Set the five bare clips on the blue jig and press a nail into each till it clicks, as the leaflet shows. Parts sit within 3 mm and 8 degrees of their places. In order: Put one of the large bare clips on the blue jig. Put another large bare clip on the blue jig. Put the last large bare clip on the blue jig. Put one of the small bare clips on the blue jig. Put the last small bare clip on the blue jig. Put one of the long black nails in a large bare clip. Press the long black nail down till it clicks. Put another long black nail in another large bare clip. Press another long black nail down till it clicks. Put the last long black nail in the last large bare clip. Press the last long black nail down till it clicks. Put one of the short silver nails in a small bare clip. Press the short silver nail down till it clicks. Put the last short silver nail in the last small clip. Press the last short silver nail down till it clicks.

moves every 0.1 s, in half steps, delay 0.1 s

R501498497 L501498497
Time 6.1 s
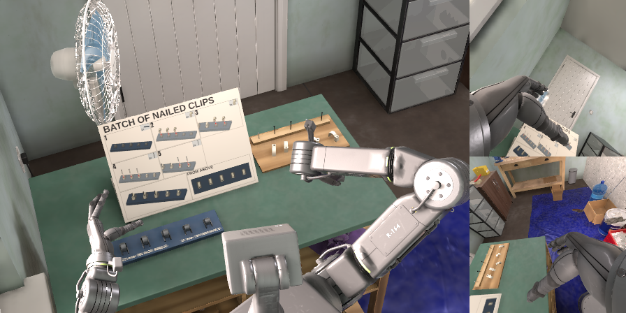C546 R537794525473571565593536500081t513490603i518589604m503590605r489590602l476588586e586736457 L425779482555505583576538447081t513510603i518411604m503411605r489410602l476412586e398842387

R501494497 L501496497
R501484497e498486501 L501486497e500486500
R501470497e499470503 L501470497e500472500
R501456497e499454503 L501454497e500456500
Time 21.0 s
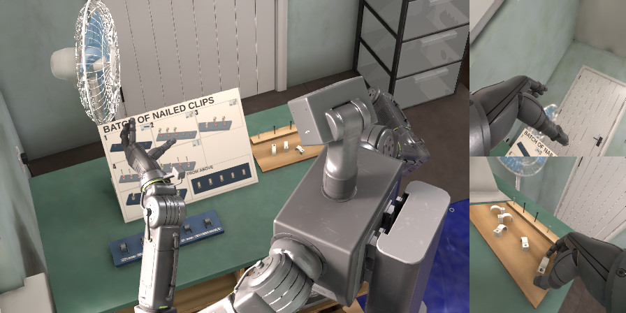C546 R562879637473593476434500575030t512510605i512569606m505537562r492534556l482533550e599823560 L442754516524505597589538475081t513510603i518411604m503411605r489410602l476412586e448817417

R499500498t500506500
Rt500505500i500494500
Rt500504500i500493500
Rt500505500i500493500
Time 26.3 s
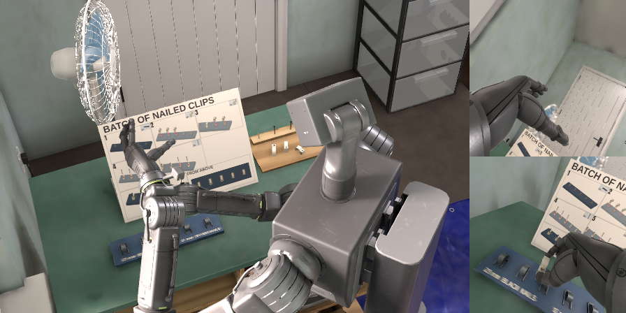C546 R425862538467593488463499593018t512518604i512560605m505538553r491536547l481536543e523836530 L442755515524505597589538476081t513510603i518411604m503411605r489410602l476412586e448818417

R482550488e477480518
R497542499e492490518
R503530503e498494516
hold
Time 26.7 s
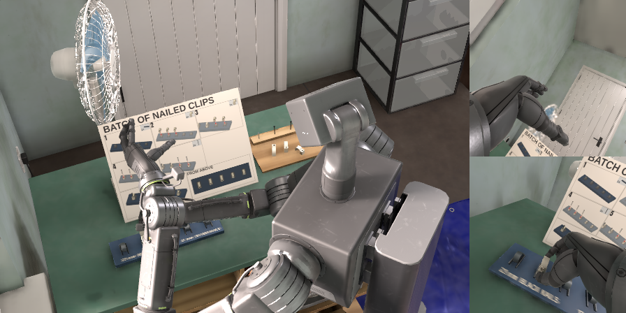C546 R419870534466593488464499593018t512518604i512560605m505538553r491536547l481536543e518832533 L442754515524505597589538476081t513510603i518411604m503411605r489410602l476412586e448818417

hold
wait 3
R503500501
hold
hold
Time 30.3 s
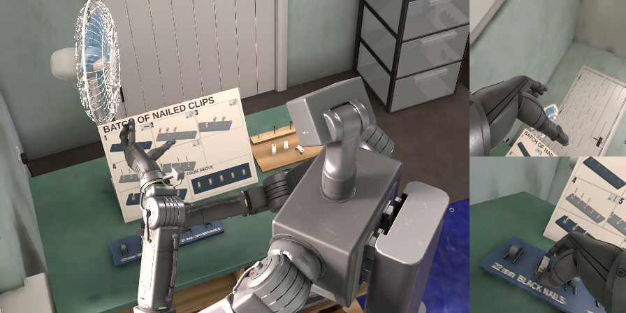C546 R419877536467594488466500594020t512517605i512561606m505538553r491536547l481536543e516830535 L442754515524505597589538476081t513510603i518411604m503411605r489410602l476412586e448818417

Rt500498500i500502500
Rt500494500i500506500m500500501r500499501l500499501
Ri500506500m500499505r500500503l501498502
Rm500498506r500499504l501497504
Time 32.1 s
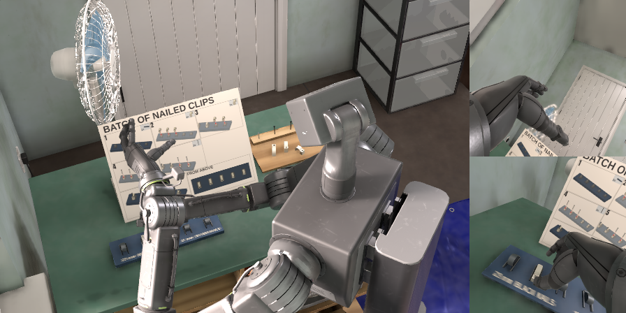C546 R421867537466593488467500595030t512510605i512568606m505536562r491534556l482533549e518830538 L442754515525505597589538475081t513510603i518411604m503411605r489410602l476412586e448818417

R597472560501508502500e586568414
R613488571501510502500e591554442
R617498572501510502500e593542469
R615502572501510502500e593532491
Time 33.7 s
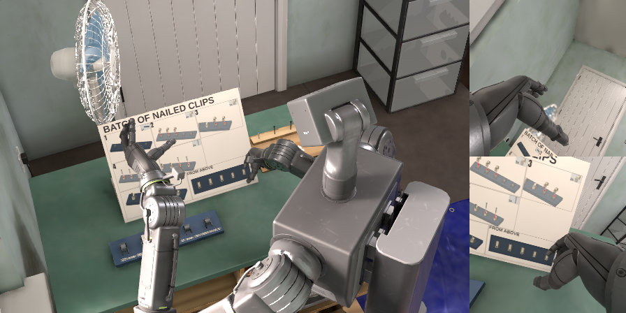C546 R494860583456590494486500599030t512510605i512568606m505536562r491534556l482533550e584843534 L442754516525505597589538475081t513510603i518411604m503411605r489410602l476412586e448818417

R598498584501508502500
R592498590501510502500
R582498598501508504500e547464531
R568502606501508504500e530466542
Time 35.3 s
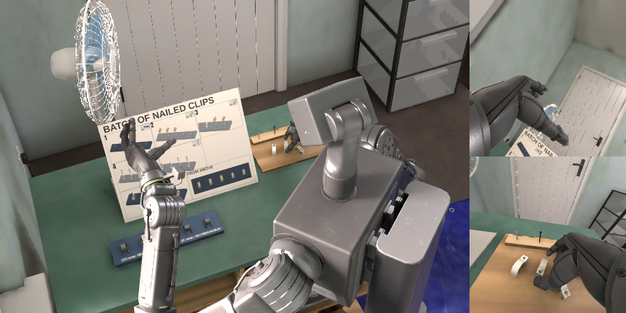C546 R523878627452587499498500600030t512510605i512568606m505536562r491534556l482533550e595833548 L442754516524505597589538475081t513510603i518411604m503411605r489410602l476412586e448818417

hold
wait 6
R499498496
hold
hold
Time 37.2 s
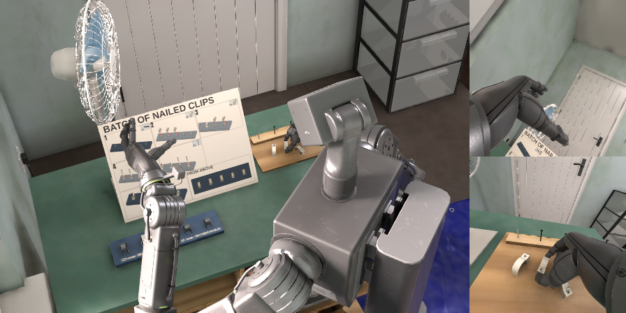C546 R523879627452588499498500600020t512516605i512560606m505536562r491534556l482533550e595833547 L442754516524505597589538475081t513510603i518411604m503411605r489410602l476412586e448818417

Rt501508498i502490497m500500498r500500498l501500499
Rt501511498i502488497m500500497l501500498
Rr500500497
Rt501512498m500500497l501500498
Rm500500497r500500498l501500498
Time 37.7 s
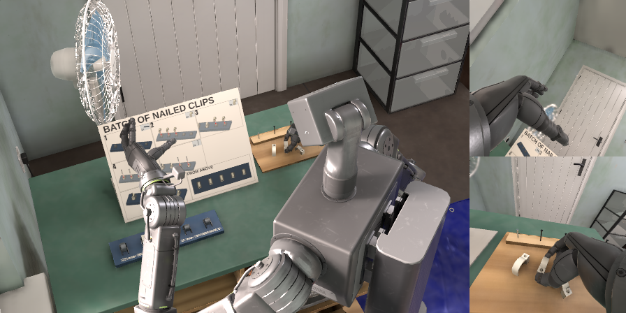C546 R523879627452588499498500600019t513516604i513559605m505536559r492533553l482533548e595833547 L442754516524505597589538475081t513510603i518411604m503411605r489410602l476412586e448818417

Rr500500498
hold
Rm500500497r500500498l500500498
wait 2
R501490497m500501498r500501498l500501498
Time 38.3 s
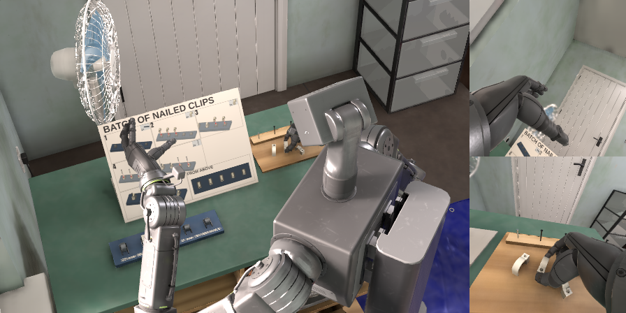C546 R523879627452588499498500600018t513517604i513559605m505537555r492533550l482533545e595833547 L442754516524505597589538475081t513510603i518411604m503411605r489410602l476412586e448818417

R501478497
R501456497
R500438496
R495420476501496502500r500501499l500501500
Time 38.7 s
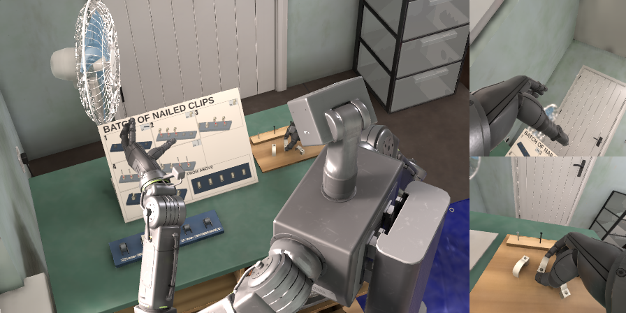C546 R523876627452588499498500600019t513517604i513559605m505537553r492534549l482534543e596833548 L442754516524505597589538475081t513510603i518411604m503411605r489410602l476412586e448818417

R489414451501494502500e529486497
R480432418500492500500e529494475
R472458393500492500500e520508458
R459480383500490500500
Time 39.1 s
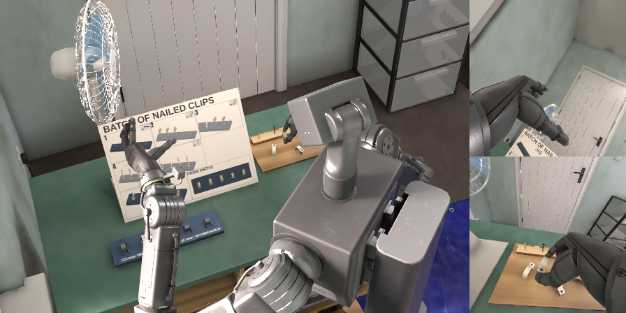C546 R522862620451587498495500600019t513517604i513559605m505537553r492535548l482535543e600831546 L442754516524505597589538475081t513510603i518411604m503411605r489410602l476412586e448818417

R444492382498490501500r499501499
R430498390498490501500
R418500397498490501500
R408500405500490500500
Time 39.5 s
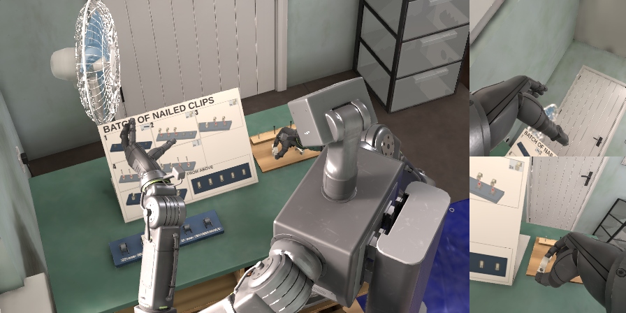C546 R513860600452588495490500599019t513517604i513559605m505537553r491536547l482535543e599835538 L442754516524505597589538476081t513510603i518411604m503411605r489410602l476412586e448818417

R403498409500488500500
R399498415501488502500e428530488
R398498418499488503500
R398498422498490501500
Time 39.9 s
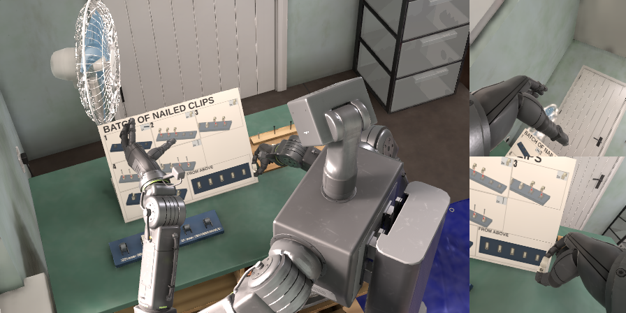C546 R496860584453588493484499599019t513517604i513559605m505537553r491536547l482535543e588842533 L442754516524505597589538476081t513510603i518411604m503411605r489410602l476412586e448818417

R394498424498490501500
R393498427500490500500e409518489
R391496427501488502500e416508510
R394496428501488502500e415502513
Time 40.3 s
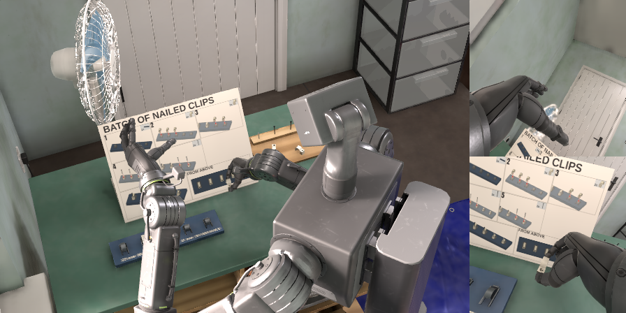C546 R477860570453588489478500598019t513517604i513559605m505537553r491536547l482535543e572846530 L442754516524505597589538476081t513510603i518411604m503411605r489410602l476412586e448818417

R394498430498490501500e409500500
R394498430498490501500e405498484
R392500429498490501500e402494477
R394504428501490502500e405490473
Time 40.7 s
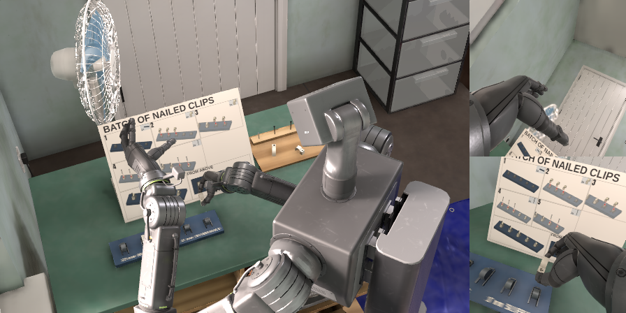C546 R458860558454588487472500596019t513517604i513559605m505538553r491536547l482535543e556846530 L442754516524505597589538476081t513510603i518411604m503411605r489410602l476412586e448818417

R397510431501492502500e412486473
R412522441500494500500
R429534453498494501500e443484493
R458544471e470490512
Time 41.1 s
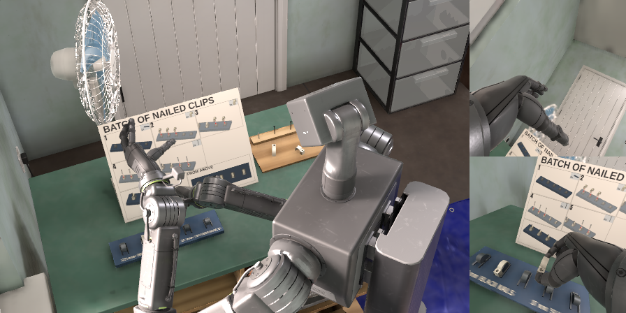C546 R439862545455588485467499594019t513517604i513559605m505537553r491536547l482535543e541844526 L442755515524505597589538476081t513510603i518411604m503411605r489410602l476412586e448818417

R483548490e493496520
R500540500e503498518
R505528502e504498516
R504514500e503498512
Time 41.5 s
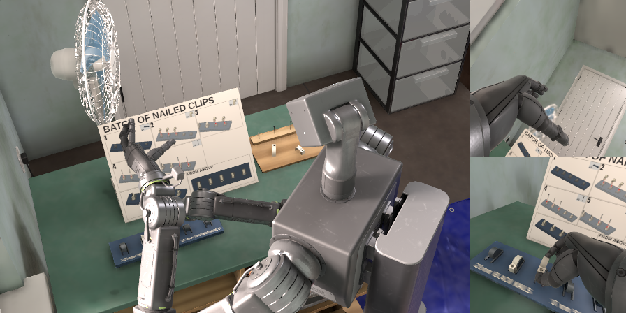C546 R433870542455588483466500594019t513517604i513559605m505538553r491536547l482535543e537843528 L442754516524505597589538476081t513510603i518411604m503411605r489410602l476412586e448818417

R503506501
hold
hold
hold
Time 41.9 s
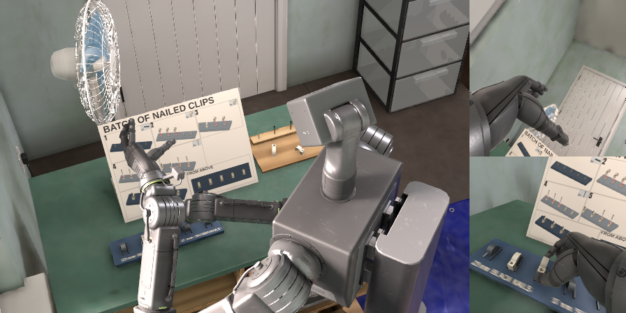C546 R433872542455587483465500594019t513517604i513559605m505537553r491536547l482535543e538843529 L442754515524505597589538476081t513510603i518411604m503411605r489410602l476412586e448818417

hold
hold
Rt502511498
hold
R503500501
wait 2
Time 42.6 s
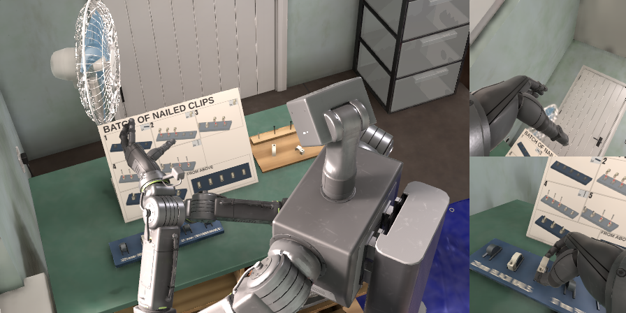C546 R433872542455587483465500594019t514517604i513559605m505537553r491536547l482535543e538843529 L442754515524505597589538476081t513510603i518411604m503411605r489410602l476412586e448818417

R504500500501498502500
R504504500e505500513
R504508500499496503500e506498519
R503510501e503496523
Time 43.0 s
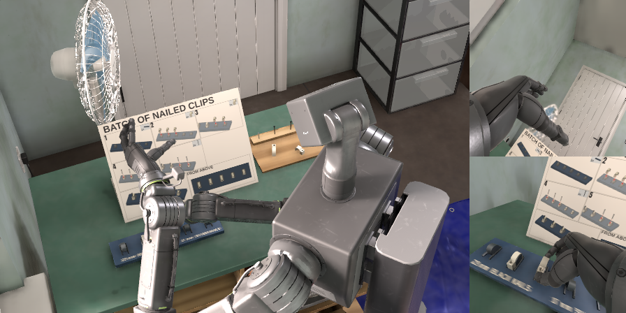C546 R434873542454587483464500593019t514517604i513559605m505537553r491536547l482535543e538843531 L442754515524505597589538476081t513510603i518411604m503411605r489410602l476412586e448818417

R503510501e500496522
R502510499e499496520
R502510499e499494518
R502510499e497494519
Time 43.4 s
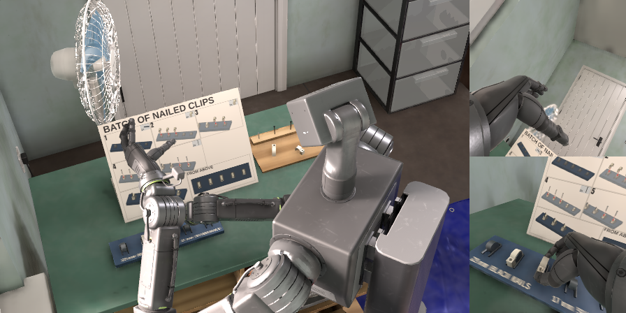C546 R434875542454587482464500593019t514517604i513559605m505537553r491536547l482535543e539843533 L442755516524505597589538476081t513510603i518411604m503411605r489410602l476412586e448818417

R503510501e497496514
R503512501e499498507
R503508501e499498503
hold
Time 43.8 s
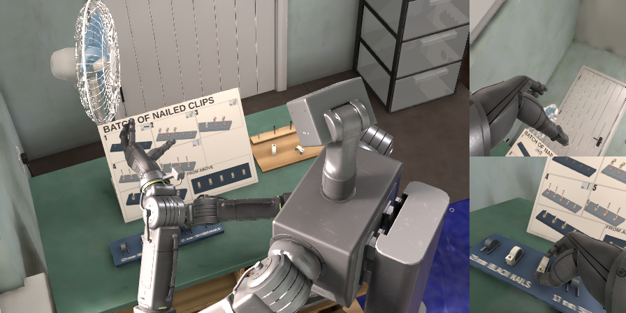C546 R434877542454587482464500593019t514516604i513559605m505538553r491536547l482535543e539842536 L442754515524505597589538476081t513510603i518411604m503411605r489410602l476412586e448818417

hold
Rt499511498
hold
hold
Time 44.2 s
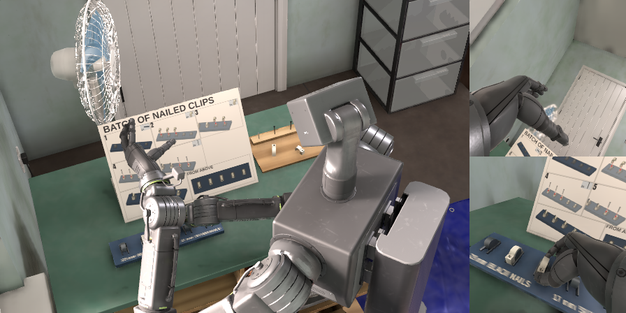C546 R434877542454587482464500593019t514516604i513559605m505537553r491536547l482535543e539842536 L442754515524505597589538476081t513510603i518411604m503411605r489410602l476412586e448818417

R500502500t500506499i500495499
Rt501500500i500500501
R500502500t501499500i500501500
Rt501499500i501502500
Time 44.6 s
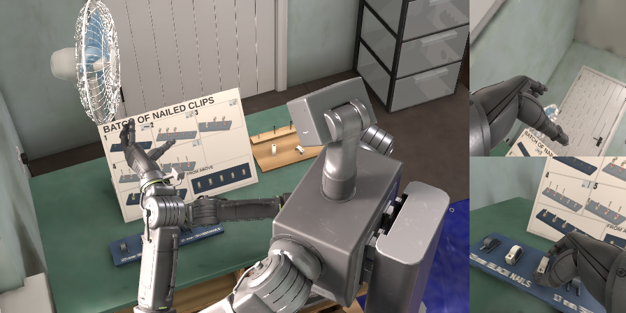C546 R434877542454587482464500593021t514515604i513560606m505538553r491536547l482535543e539842536 L442755516524505597589538476081t513510603i518411604m503411605r489410602l476412586e448818417

Rt500498500i500502499
Rt500498500i500503500
Rt500494500i500507500m500499503r500500502l500499502
Rt499496500m500499506r500499503
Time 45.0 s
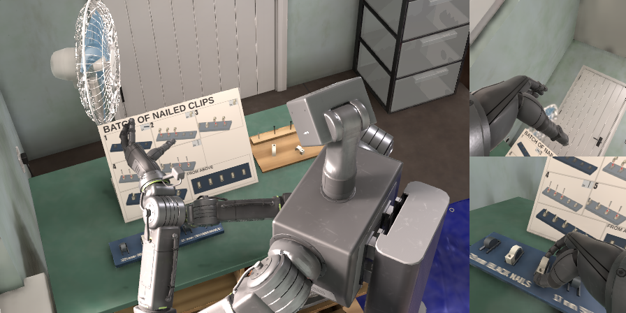C546 R434877542454587482464500593024t514513605i513562605m505537553r491536547l482535543e539842536 L442754516524505597589538476081t513510603i518411604m503411605r489410602l476412586e448818417

Rt499498500i500505500m500498506r500499506l501498505
Rm500500505l500499503
Rm500500504l500500503
Rm500501503r500500502l500500501
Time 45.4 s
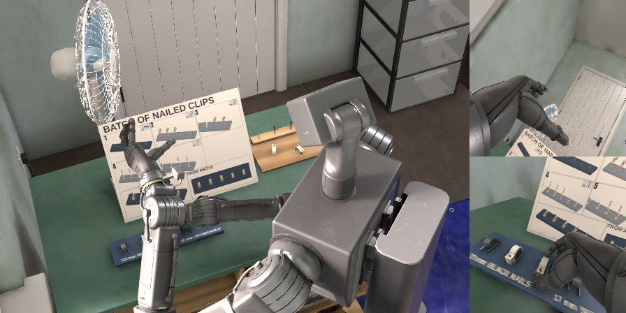C546 R434877542454587482464500593029t513510605i513568605m505536560r491535553l482533547e539842536 L442754516524505597589538476081t513510603i518411604m503411605r489410602l476412586e448818417

Rl500500501
Rl501500501
Rr500500501
Rt500503500i500497500r500499501l501499502
R502488499t500509500i500492500l500499501
R504472500t500502500i500498500
R505446502502496499500t500507499i500494499m500500499r500500499l500500499
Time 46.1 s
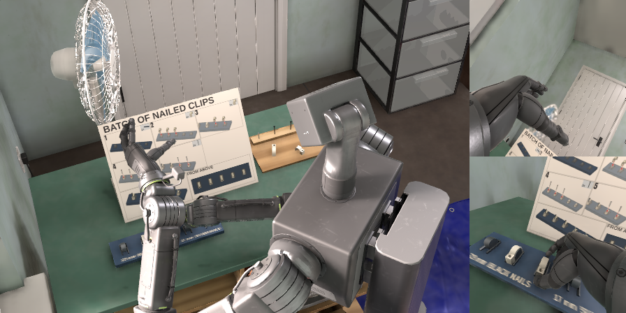C546 R434877542454587482464500593026t513513605i513565605m505537562r491534555l482533550e539842536 L442754516524505597589538476081t513510603i518411604m503411605r489410602l476412586e448818417

R513424506501490497500t500499500i500497500m500500501r500500501l501500500
R541422522503484497500i500495500
R575434541502478495500i500497500m500500501r500500501l500500501e561492571
R600456557504472494500t500504500
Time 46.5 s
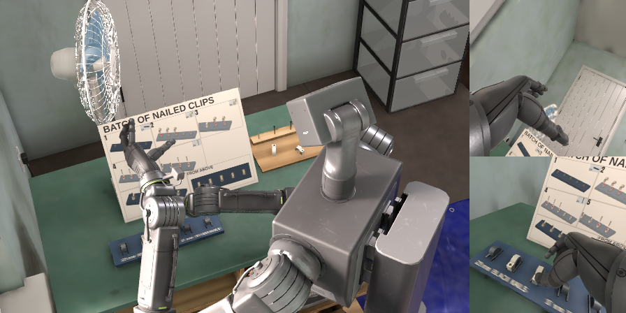C546 R436866543456588480459500591020t513515604i513560605m505537562r491534556l482532550e540841539 L442754515525505597589538476081t513510603i518411604m503411605r489410602l476412586e448818417

R613476562503470492500t500510499i500494499m500500498r500500498l500501499
R617488565503468492500t500505500i500499500m500500499r500500499l501500500
R618496565503468492500t500501500
R618498565505466491500t500504499i500496499l500500499e626434588
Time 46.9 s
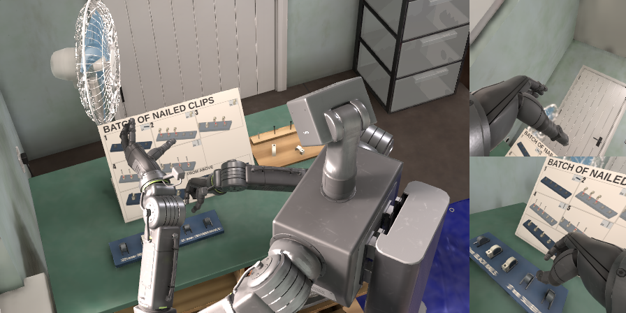C546 R455860553463590476444500583012t513521604i513556605m505537561r491534555l482533550e558838554 L442754516525505597589538475081t513510603i518411604m503411605r489410602l476412586e448818417

R619500566506466493500t500501500i499500500m500500501r500500501l500501500
R619500566506464493500t500505499i500496499m500500499r500500499l500500499
R617498567506464493500t500499501i500503501m500500501r500500501l500500501
R616498570506464493500i500502501
